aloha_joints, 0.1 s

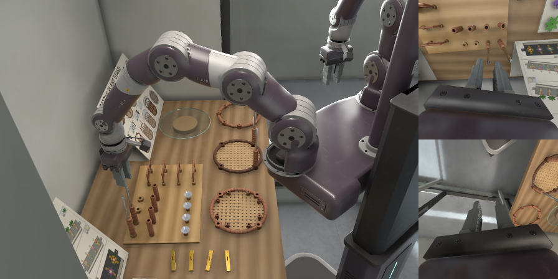R joints 21 -2 28 128 1 25 -1, 290 -273 309, 0 0 -100, 34 94 0, 30. L joints 40 46 16 78 0 40 -4, 421 494 219, 0 0 -100, -60 80 0, 24. Torso joints 813. Base. Camera -391 744 1010, 63 -44 -63, -61 -79 -5
[0.703, 0.809, 0.273, 1.368, 0.001, 0.690, -0.065, 0.26, 0.361, -0.037, 0.495, 2.239, 0.010, 0.440, -0.022, 0.32, 0.813, 0.000, 0.000, 0.000]

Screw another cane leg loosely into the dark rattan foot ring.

[0.702, 0.824, 0.276, 1.361, 0.001, 0.681, -0.064, 0.26, 0.360, -0.037, 0.495, 2.239, 0.010, 0.440, -0.021, 0.32, 0.813, 0.000, 0.000, 0.000]
